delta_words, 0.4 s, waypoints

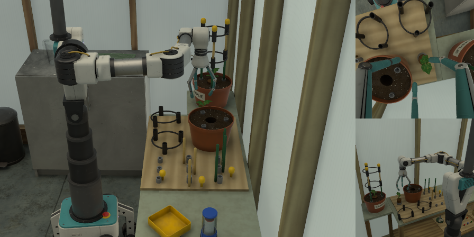R 110 1067 1972, 0 100 1, 71 0 71, 86, tips 0 -49 200, 43 25 200, -43 25 200. Base. Camera 2074, 0 52 85, 100 0 0

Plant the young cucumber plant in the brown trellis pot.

R right 23 down 44 away 21 cw 4 close 2t500501500i500500500m501499500 B500500500
